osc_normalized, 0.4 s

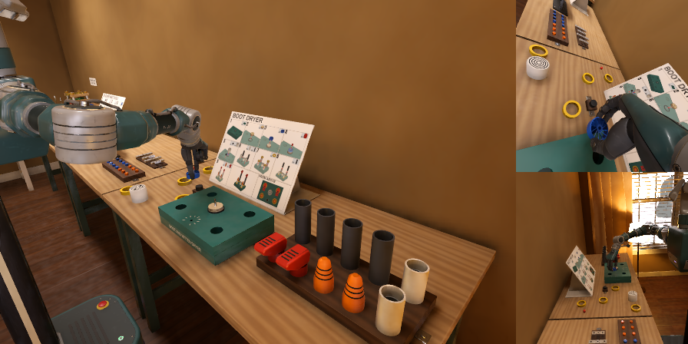R 441 -255 134, 0 0 -100, 61 79 0, 35, tips 15 21 124, 24 71 125, 7 71 125, -10 43 56, -22 42 51. Base. Camera -3 -1101 498, 60 70 -37, 74 -67 -5

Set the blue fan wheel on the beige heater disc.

[-0.089, -0.580, 0.013, 0.001, 0.000, 0.390, 0.57, 0.001, 0.000, 0.002, 0.000, 0.000, 0.000, -0.001, 0.001, -0.005, 0.000, 0.000, 0.000, 0.000, 0.000, 0.000, 0.000, 0.000, 0.000]
